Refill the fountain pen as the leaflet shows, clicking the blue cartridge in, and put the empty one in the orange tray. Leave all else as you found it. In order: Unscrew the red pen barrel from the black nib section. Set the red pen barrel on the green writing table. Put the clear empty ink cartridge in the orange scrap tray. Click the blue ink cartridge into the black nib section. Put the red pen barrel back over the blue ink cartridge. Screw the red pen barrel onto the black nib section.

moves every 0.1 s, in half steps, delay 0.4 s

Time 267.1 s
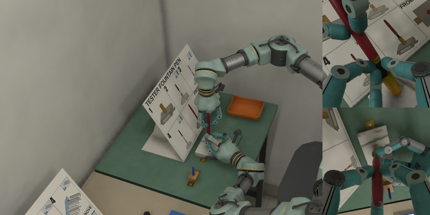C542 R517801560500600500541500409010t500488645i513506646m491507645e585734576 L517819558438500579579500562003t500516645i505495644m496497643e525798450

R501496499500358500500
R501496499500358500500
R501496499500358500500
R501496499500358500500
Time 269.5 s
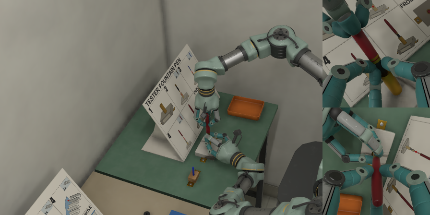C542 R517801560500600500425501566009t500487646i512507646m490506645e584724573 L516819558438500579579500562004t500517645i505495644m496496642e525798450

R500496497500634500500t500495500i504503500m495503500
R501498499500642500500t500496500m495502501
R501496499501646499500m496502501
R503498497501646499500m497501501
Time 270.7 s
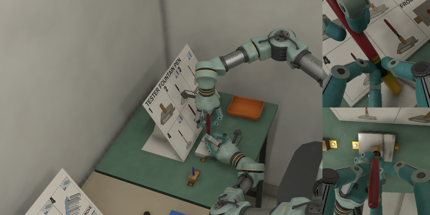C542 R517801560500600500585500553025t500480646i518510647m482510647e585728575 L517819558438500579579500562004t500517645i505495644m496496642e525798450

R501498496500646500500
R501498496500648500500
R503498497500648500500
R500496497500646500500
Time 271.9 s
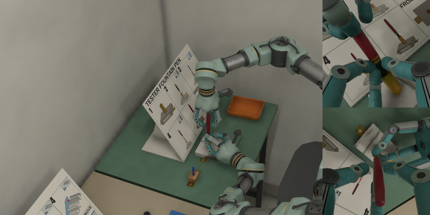C542 R517800560500600500470500405025t500480646i518510647m482510647e585736576 L517819558438500579579500562004t500517645i505495644m496496642e525798450

R501498496500580500500
R501496496
hold
hold
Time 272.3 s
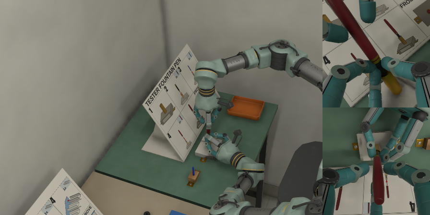C542 R517801560500600500410500456025t500480646i518510647m482510647e585740576 L517819558438500579579500562004t500517645i505495644m496496642e525798450

hold
R503498494t500503500i496498500m504498500
R503498491t500504500i495497500m504497500
Rt500504500m505497500
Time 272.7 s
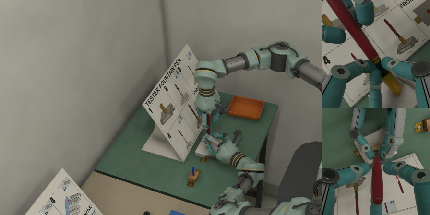C542 R517801560500600500402500480025t500480646i518510647m482510647e585742576 L517819558438500579579500562004t500517645i505495644m496496642e525798450

Rt500504501i496497500m504497500
R501496496t500501500i498499499m502499499
Rt500505498i492496497m507496497
Rt500509495i487493493m512493493
Rt500511494i485491491m515491491
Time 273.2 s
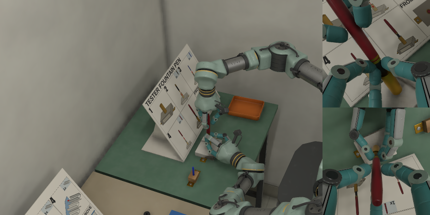C542 R517801560500600500402500480017t500483646i514508647m486508647e586742577 L517819558438500579579500562004t500517645i505495644m496496642e525798450

hold
Rt500510495
Ri485492491m514492491
R501496499500492500500t500511495m515492491
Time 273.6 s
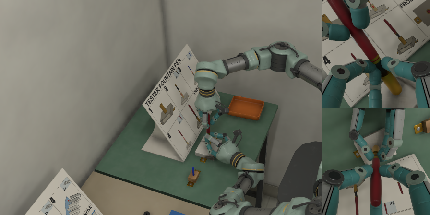C542 R517801559500600500402500480010t500486646i511506646m489506646e585742577 L517819558438500579579500562004t500517645i505495644m496496642e525798450

R501496499500454500500
R501496499500410500500
R501496496501374499500
R501496496501358499500
R500494497500352500500t500509496i486492492m514492492
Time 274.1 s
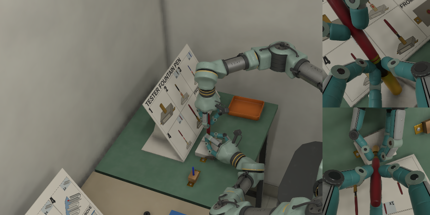C542 R517801560500600500403500478009t500486646i511506646m489506646e585742577 L517819558438500579579500562004t500517645i505495644m496496642e525798450

R500494497500352500500
R501494499500350500500
R503496497500350500500i488492492m513494492
R501496499500350500500t500509496i489493493m513494493 L501496499
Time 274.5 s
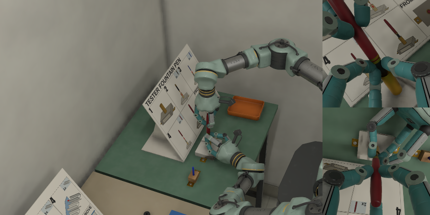C542 R517801559500600500437500422009t500487646i511506646m489506646e585739576 L517819558438500579579500562004t500517645i505495644m496496642e525798450

R501496496500350500500t500508496
R500496497500350500500
R501496499499350501500i490493494m512495494
R501496499499350501500
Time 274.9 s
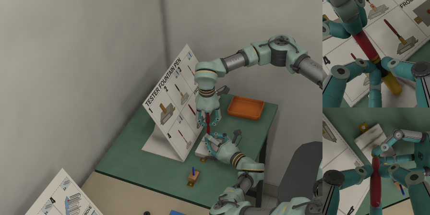C542 R517801560500600500514500401009t500486646i510506646m489506646e585735576 L517819558438500579579500562004t500517645i505495644m496496642e525798450

R501494499499350501500
R503496497501350501500
R501496496501350501500
R501496496500350500500
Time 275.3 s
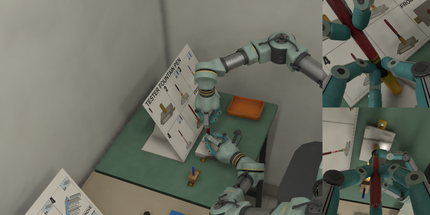C542 R517801560500600500583500444010t500486646i511506646m489506646e585732575 L516819558438501579579500562004t500517645i505495644m496496642e525798450

R500496497500350500500
R501496499500350500500
R500496497500350500500
R500496497500350500500
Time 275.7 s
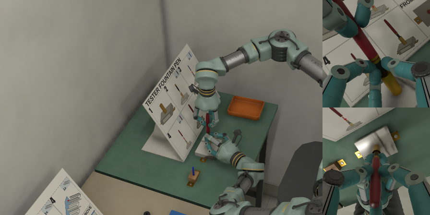C542 R517800560500600500597500523010t500486646i511506646m489506646e585729575 L517819558438500579579500562004t500516645i505495644m496496642e525798450

R500496497500350500500
R501496499500350500500
R501496499500350500500
R503496497500350500500
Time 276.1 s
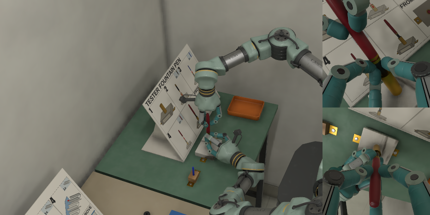C542 R517800560500600500548500588010t500486646i511506646m489506646e585727574 L517819558438500579579500562004t500516645i505495644m496496642e525798450

R503496497500358500500
R501496496500396500500
hold
R500496497500476500500
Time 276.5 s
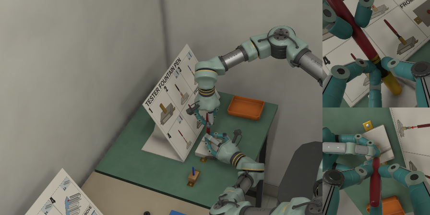C542 R517800560500600500468500595010t500486646i511506646m489506646e584725574 L517819558438500579579500562004t500516645i505495644m496496642e525798450

hold
hold
hold
hold
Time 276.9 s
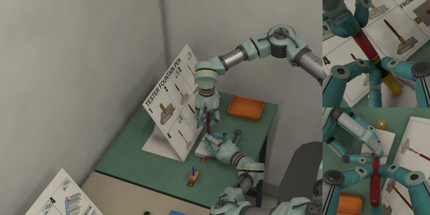C542 R517800560500600500424500564010t500486646i511506646m489506646e584723573 L517819558438500579579500562004t500516645i505495644m496496642e525798450

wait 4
R501496496500508500500t500504498i495496497m506497497
R501496496500524500500t500499500i499500500m501500500
R501496496500560500500t500499500i501501500m499501500
R503496497500598500500t500498500i502501500m498501500
R503496497500626500500t500497500i503502500m497502500
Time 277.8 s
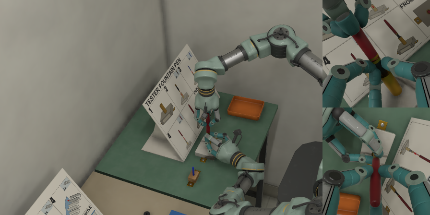C542 R517800560500600500423500563010t500486646i511506646m489506646e584723573 L517819558438500579579500562004t500516645i505495644m496496642e525798450

R503496497500640500500t500495500i505503500m495503500
R500496497500644500500t500496500
R501498499500646500500
R500498497500646500500i502501500
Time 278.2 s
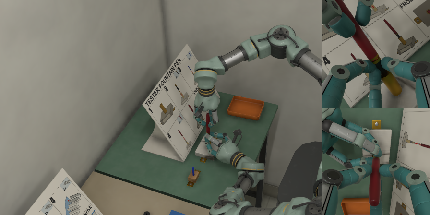C542 R517800560500600500449500586014t500484646i513507646m487508647e584724573 L517819558438500579579500562004t500516645i505495644m496496642e525798450

R501498496500646500500
R501498496501646499500i501501500
R503496497501646499500
R501496499501646499500
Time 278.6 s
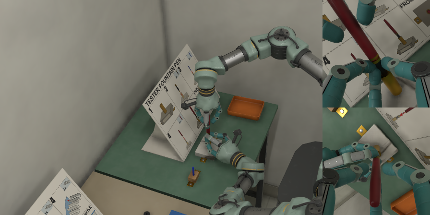C542 R517800560500600499526501597024t500479646i517510646m483510647e584725574 L517819558438500579579500562004t500516645i505495644m496496642e525798450

R501496499500648500500
R501496496500648500500
R501498496501646501500
R501498496501646499500
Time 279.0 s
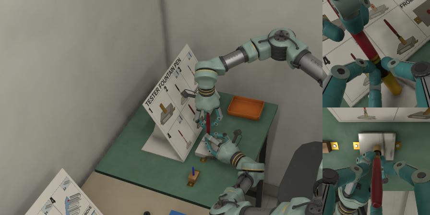C542 R517800560500600500588500548025t500479646i518510646m482510647e584727575 L517819558438500579579500562004t500516645i505495644m496496642e525798450

R501498499501646499500
R501496499500646500500
R503496497500646500500
R501496496500646500500
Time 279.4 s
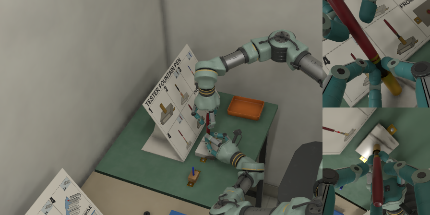C542 R517800560500600500595500469025t500479646i518511646m482510647e585730575 L517819558438500579579500562004t500516645i505495644m496496642e525798450

R501498496500646500500
R500498497500646500500
R501498499501646499500
R501498499501646499500
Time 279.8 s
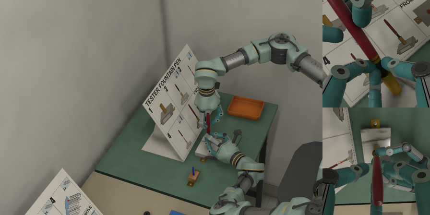C542 R517800560500600500543500410025t500479646i518511646m482510647e585732576 L517819558438500579579500562004t500516645i505495644m496496642e525798450

R501498496500646500500
R501496496500648500500
R501496496500640500500
R503496497500602500500
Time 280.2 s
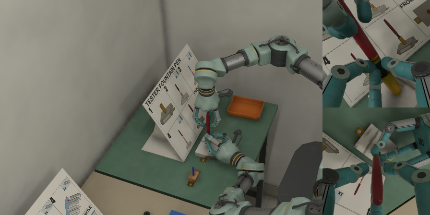C542 R517800560500600500465500406025t500479646i518511646m482510647e585735576 L517819558438500579579500562004t500516645i505495644m496496642e525798450

R501498499500558500500
R501498499
hold
hold
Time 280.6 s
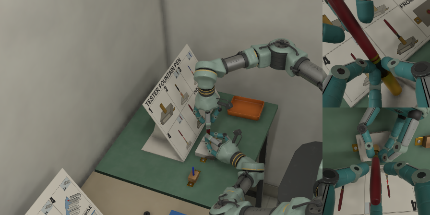C542 R517800560500600500409500459025t500479646i518511646m482510647e585739576 L517819558438500579579500562004t500516645i505495644m496496642e525798450

hold
Rt500504500i496498500m505497500
hold
Rt500504500i496498500
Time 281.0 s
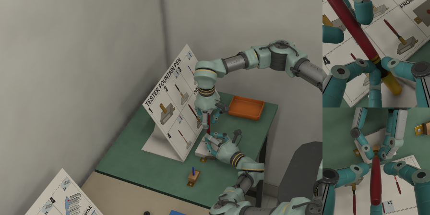C542 R517800560500600500403500475025t500479646i518511646m482510647e585740576 L517819558438500579579500562004t500516645i505495644m496496642e525798450

Rt500504500i496497500m503498500
Rt500501500i498499499m502499499
Rt500506498i492495496m509495496
Rt500511495i486492492m516491491
Rt500515492i482490489m519489488
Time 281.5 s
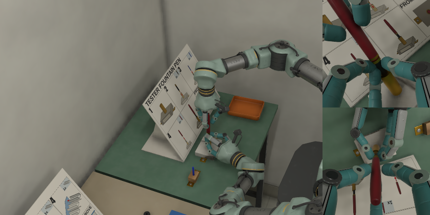C542 R517800560500600500403500475017t500483646i515509646m486508647e585740576 L517819558438500579579500562004t500516645i505495644m496496642e525798450

R501496496500476500500m517490489
R501496496500432500500t500513493i484491490m515491490
R501496496500390500500t500512494i485491491
R500496497501366501500
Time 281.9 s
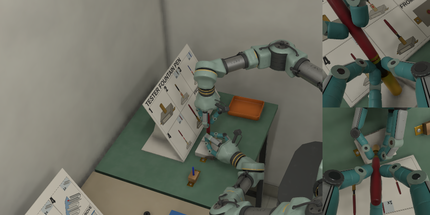C542 R517800560500600500403500475010t500486646i512507645m490506646e585740576 L517819558438500579579500562004t500516645i505495644m496496642e525798450

R501496496500356500500
R501496499500354500500
R501496499500352500500
R501496499500352500500
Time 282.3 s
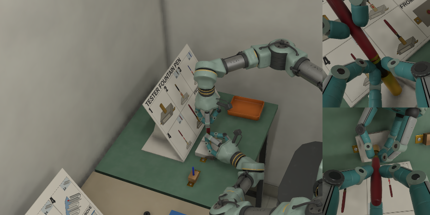C542 R517800560500600500414500449009t500487646i511507645m490506646e585739576 L517819558438500579579500562004t500516645i505495644m496496642e525798450

R501496496501352501500
R501496496501352501500
R501494496500352500500
R501496499500350500500
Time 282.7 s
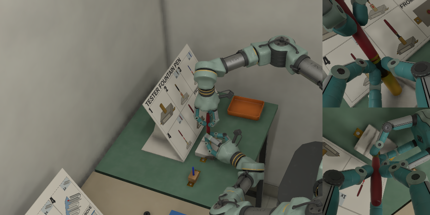C542 R517800560500600500477500403009t500486646i511507645m490506646e585735576 L517819558438500579579500562004t500517645i505495644m496496642e525798450

R501496499500350500500i486491492m515492491
R501496499500350500500
R503496497500352500500
R501494496500352500500
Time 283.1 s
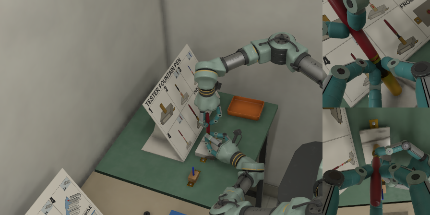C542 R517800560500600500555500417009t500486646i511507645m490506646e585732575 L517819558438500579579500562004t500516645i505495644m496496642e525798450

R501494496500352500500
R500496497500352500500t500511494i487491491m514491491
R500496497499352501500
R500496497499352501500i487491492
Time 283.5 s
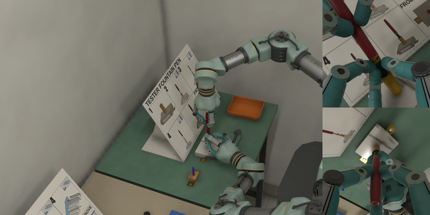C542 R517800560500600500599500485009t500487646i511506646m490506646e585729575 L517819558438500579579500562004t500516645i505495644m496496642e525798450

R500496497500350500500m514492491
R501496496500350500500
R501496496500350500500
R501494496500352500500
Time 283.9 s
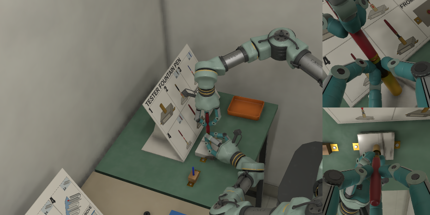C542 R517800560500600500579500562009t500486646i511506645m490505646e584727574 L516819558438500579579500562004t500516645i505495644m496496642e525798450

R503494497500352500500
R501494499500352500500
R501496499500376500500
R500496497500420500500
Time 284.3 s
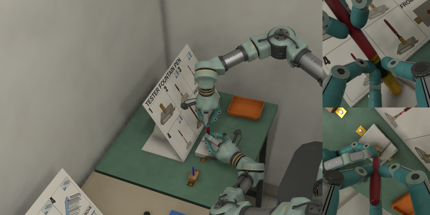C542 R517800560500600500508500600009t500486646i511506645m490505646e584725574 L516819558438500579579500562004t500516645i505495644m496496642e525798450

R501496496500460500500
hold
hold
hold
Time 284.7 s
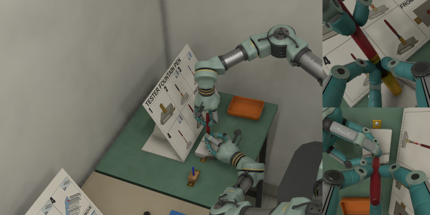C542 R517800560500600500434500575009t500486646i511506645m490505646e584723573 L517819558438500579579500562004t500516645i505495644m496496642e525798450

hold
R501496499500510500500t500509495i490493494m511494493
R501496499500524500500t500503498i497498498m504498498
R500496497500560500500t500499500i501500500m499500500
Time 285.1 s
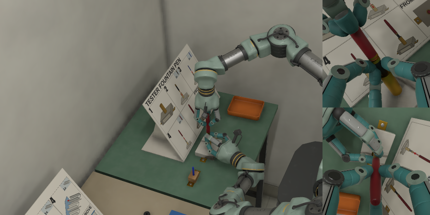C542 R517800560500600500422500563009t500486646i511506645m490505646e584723573 L517819558438500579579500562004t500516645i505495644m496496642e525798450

R501496496500596500500t500498500i502501500m498501500
R501496496500624500500t500497500i502502500m497501500
R503496497500638500500t500496500i503502500m497502500
R503498497500642500500
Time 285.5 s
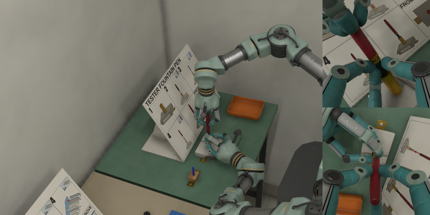C542 R517800560500600500427500568011t500485646i512506646m489506646e584723573 L517819558438500579579500562004t500516645i505495644m496496642e525798450

R503498497500644500500t500499500
R503498497500644500500
R500496497500644500500i501501500m497501500
R500496497501642499500t500499500i502501500m497502500
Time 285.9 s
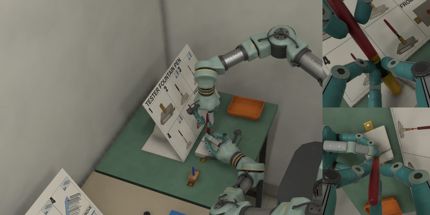C542 R516800560500600499484501599018t500481646i515508646m486508646e584724573 L517819558438500579579500562004t500516645i505495644m496496642e525798450

R500498497501642499500
R501498496501644499500t500499501i502501501
R503498497501644501500
R503496497501644501500
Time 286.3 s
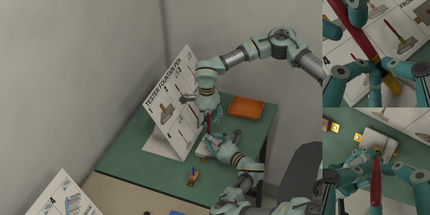C542 R517800560500600499560501580021t500481646i516509646m484509646e585726574 L517819558438501579579500562004t500516645i505495644m496496642e525798450

R503496497500644500500
R501498496500644500500
R500498497500644500500t500499500
R500498497500642500500
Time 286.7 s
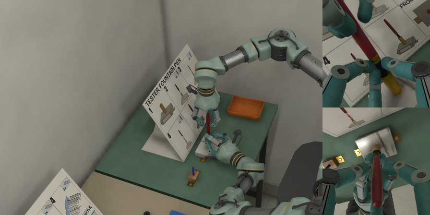C542 R517800560500600500599500514025t500480647i518510647m482510646e585728575 L517819558438500579579500562004t500516645i505495644m496496642e525798450

R503496497500642500500
R503498497500644500500
R503496497500644500500
R500498497501644499500
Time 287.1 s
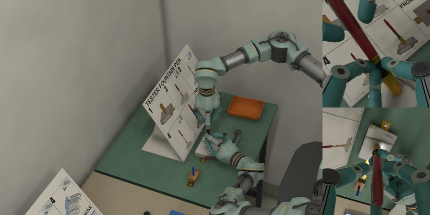C542 R516800560500600500579500439025t500479647i518510647m482510646e585730575 L517819558438500579579500562004t500516645i505495644m496496642e525798450

R500498497501644499500
R500496497500644500500
R503496497500644500500
R503496497500644500500
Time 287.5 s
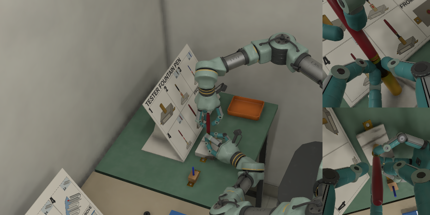C542 R517800560500600500512500401026t500479647i518510647m482510646e585733576 L517819558438500579579500562004t500516645i505495644m496496642e525798450

R503498497500636500500
R500498497500598500500
R500498497500556500500
hold
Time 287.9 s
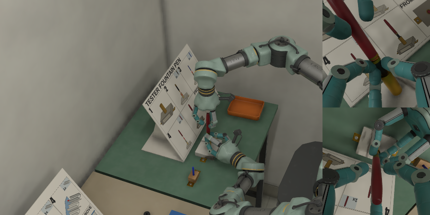C542 R517800560500600500437500422026t500479647i518510647m482510646e585736576 L517819558438500579579500562004t500516645i505495644m496496642e525798450

hold
hold
hold
R503496497t500506500i495498500m504498500
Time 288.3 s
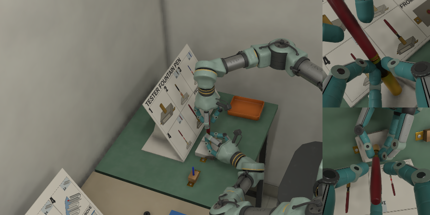C542 R516800560500600500407500464026t500479647i518510647m482510646e585739576 L517819558438500579579500562004t500516645i505495644m496496642e525798450

hold
Rt500506500i495498500m504498500
R503498497t500504500i496498500m504498500
R503498497t500503498i496498498m503498498
Rt500508496i490494495m509494495
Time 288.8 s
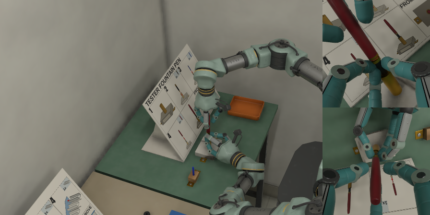C542 R517800560500600500406500466024t500480647i518510647m483510646e585739576 L517819558438500579579500562004t500516645i505495644m496496642e525798450

Rt500508496i490494494m509495495
Rt500509496i490494494m509495495
Ri490493494m510494495
hold
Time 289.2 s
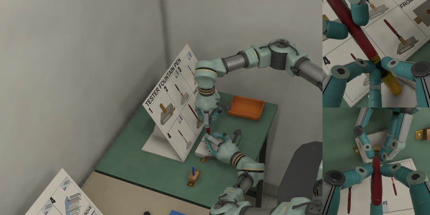C542 R517800560500600500406500465013t500486647i512508647m487508646e585739576 L517819558438500579579500562004t500516645i505495644m496496642e525798450

hold
R501496496500492500500m509495495
R501496496500456500500
R501496496500412500500
R501496496500378500500i491494495
R501496499501362501500
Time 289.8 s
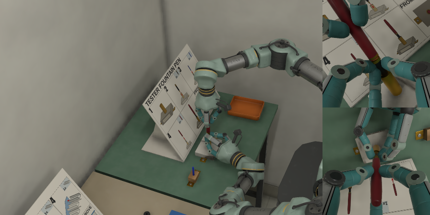C542 R517800560500600500406500465010t500487646i511507646m489506645e585739576 L517819558438500579579500562004t500516645i505495644m496496642e525798450

R501496499500358500500t500509496i489493494m511494494
R501496499500356500500t500510495i487492492m512493493
R500494497500354500500t500511495
R501496496500354500500t500510495
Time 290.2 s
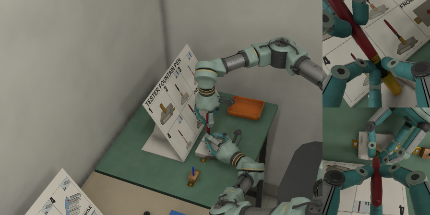C542 R517800560500600500432500427010t500487646i511507646m489507645e585737576 L517819558438500579579500562004t500516645i505495644m496496642e525798450

R501496496500354500500i488492493
R503496497500354500500
R501496496500354500500
R501496499500354500500i489492493m511494493
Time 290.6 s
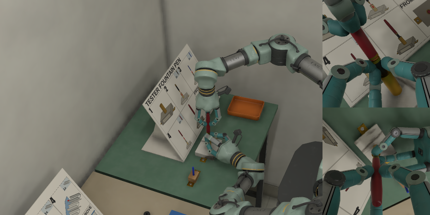C542 R517800560500600500505500400009t500488646i511507646m489506645e585734576 L517819558438500579579500562004t500516645i505495644m496496642e525798450

R501496496499354501500
R503496497499354501500
R503494497500354500500
R501494499500354500500
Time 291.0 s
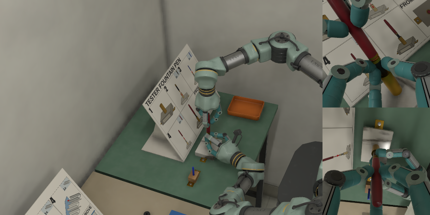C542 R517800560500600500576500435009t500488646i511507646m489506645e585731575 L517819558438500579579500562004t500516645i505495644m496496642e525798450

R500496497500354500500
R500496497500354500500 L500498497
R501496496500354500500
R503496497500354500500
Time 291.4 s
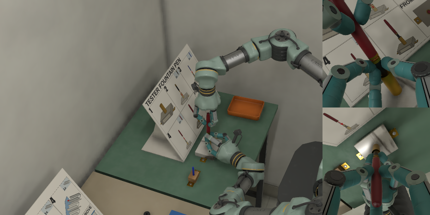C542 R517800560500600500600500510009t500487646i511507646m489507645e585728575 L517819558438500579579500562004t500516645i505495644m496496642e525798450

R503496497500354500500i487493493m511493494
R501496499500354500500
R500496497500354500500
R500496497500356500500
